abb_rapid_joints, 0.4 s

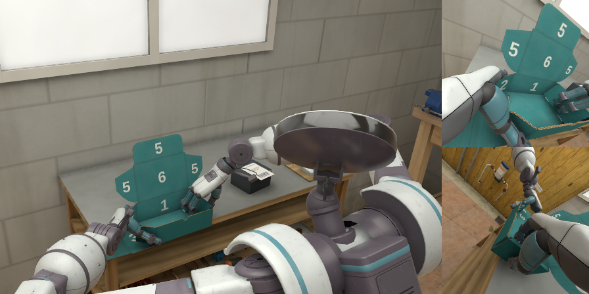R joints 130 45 -104 107 106 -38 -41, 720 -29 862, 24 7 -97, -1 100 7, 36, tips 22 29 153, 30 85 155, 5 86 155. L joints 103 68 -87 113 71 -14 71, 739 165 849, 4 -82 -57, -100 -4 -3, 119, tips 20 29 143, 30 -139 145, 7 -138 151. Torso joints 324. Base. Camera -423 693 1784, 73 -51 -45, -55 -83 5
T_ROB_R: MoveAbsJ [130.0,44.9,-104.4,107.3,105.5,-37.6,-41.4], vmax, fine, tool0;
T_ROB_R: g_MoveTo 35.9;
T_ROB_R: Set_thumb [21.6,29.1,153.2];
T_ROB_R: Set_index [30.1,85.0,154.6];
T_ROB_R: Set_middle [5.5,85.7,154.7];
T_ROB_L: MoveAbsJ [103.0,67.8,-86.8,112.8,71.3,-14.3,71.4], vmax, fine, tool0;
T_ROB_L: g_MoveTo 119.0;
T_ROB_L: Set_thumb [20.3,28.6,143.1];
T_ROB_L: Set_index [30.4,-138.9,145.4];
T_ROB_L: Set_middle [6.7,-137.8,151.0];
Set_torso [324.5];
Set_base [0.0,0.0,0.0];

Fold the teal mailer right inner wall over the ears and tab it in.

T_ROB_R: MoveAbsJ [130.2,41.7,-105.0,103.9,106.5,-42.1,-39.1], vmax, fine, tool0;
T_ROB_R: g_MoveTo 21.9;
T_ROB_R: Set_thumb [21.5,31.2,153.4];
T_ROB_R: Set_index [30.1,83.4,154.3];
T_ROB_R: Set_middle [5.4,85.6,154.7];
T_ROB_L: MoveAbsJ [102.5,67.5,-87.2,112.3,71.0,-13.6,71.4], vmax, fine, tool0;
T_ROB_L: Set_thumb [20.4,28.0,143.5];
T_ROB_L: Set_index [30.4,-138.3,145.6];
T_ROB_L: Set_middle [6.7,-137.6,151.0];
Set_torso [331.5];
